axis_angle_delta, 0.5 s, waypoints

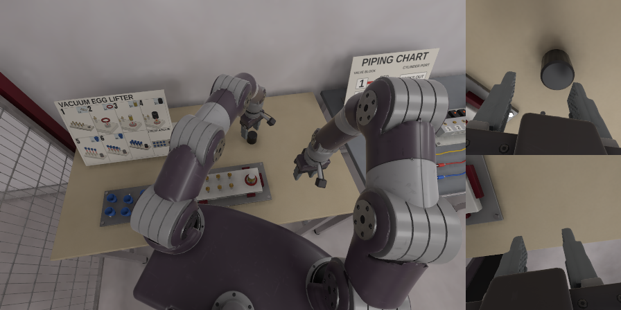R 404 -97 173, 0 0 -100, 53 -85 0, 44. L 573 158 93, -2 1 -100, 90 -44 -2, 64. Base. Camera 7 24 893, 46 18 -87, 36 -93 0

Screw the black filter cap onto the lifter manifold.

right position: 0.0 0.0 0.0
left position: 1.3 -1.1 -0.6; rotation: -0.14 -0.46 0.88 2.1
base: 0.0 0.0 0.0
